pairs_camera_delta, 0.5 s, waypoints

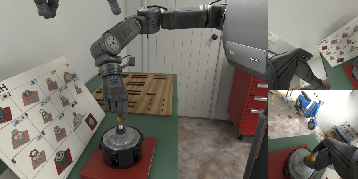R -35 75 514, 4 92 39, 30 36 -88, 12, tips 13 21 105, 13 54 106, 6 37 53, -9 35 47, -18 35 43. L -77 -121 272, 3 92 38, 100 -5 4, 81, tips 13 10 103, 18 -89 104, 3 -90 105, -11 -90 102, -24 -88 86. Base. Camera 410, -3 -92 -38

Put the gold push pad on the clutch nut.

R: position x=-6 y=+4 z=-10 rotation rx=-0.3 ry=-0.5 rz=+0.4 grip=-12 thumb thumb_x=+1 thumb_y=+12 thumb_z=-3 index index_x=+2 index_y=-12 index_z=-3 middle middle_x=+0 middle_y=+0 middle_z=+0 ring ring_x=+0 ring_y=+0 ring_z=+0 little little_x=+0 little_y=+0 little_z=+0 | L: position x=+0 y=+0 z=+0 rotation rx=+0.0 ry=+0.0 rz=+0.1 | base forward=+0 left=+0 turn_left=+0.0
